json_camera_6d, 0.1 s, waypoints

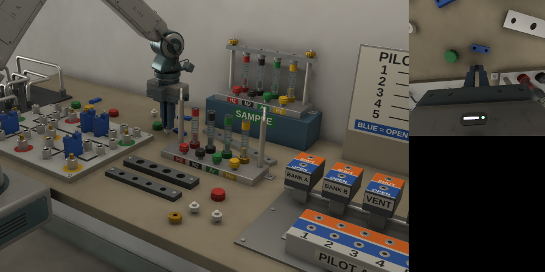R -101 -34 1257, -2 91 40, 84 24 -49, 8. Base. Camera 1369, 3 -92 -40
{"arm": {"position": [-0.101, -0.034, 1.257], "rotation": [0.549, -0.326, 0.769, 0.835, 0.240, -0.495], "gripper": 0.008}, "base": [0.000, 0.000, 0.000]}

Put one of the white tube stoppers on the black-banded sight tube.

{"arm": {"position": [-0.017, -0.093, 1.180], "rotation": [0.549, -0.326, 0.769, 0.835, 0.240, -0.494], "gripper": 0.000}, "base": [0.000, 0.000, 0.000]}
